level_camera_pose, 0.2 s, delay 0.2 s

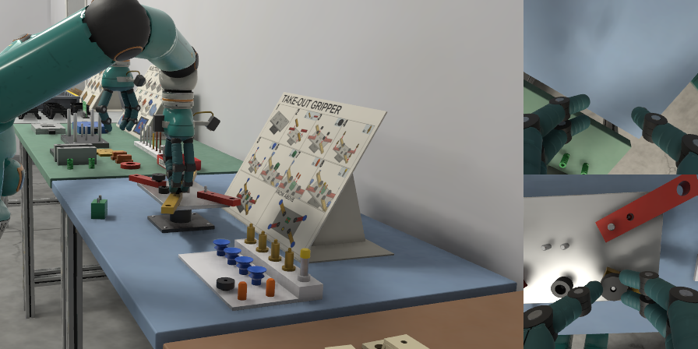R -153 267 1260, 0 100 0, 43 0 -90, 16, tips 0 -17 145, 12 17 146, -12 17 146. L -353 212 1671, 0 100 0, -57 0 -82, 41, tips 0 30 145, 12 -29 146, -12 -29 146. Base. Camera 1217, 1 19 98, 100 -5 0
R462567565500600500543500410016t500500500i500500500m500500500 L412553668500600500443500418041t500500500i500500500m500500500 B500500500

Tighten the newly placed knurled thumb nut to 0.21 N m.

R462565565500600500547500412022t500497500i500503500m500504500 Lm500501500
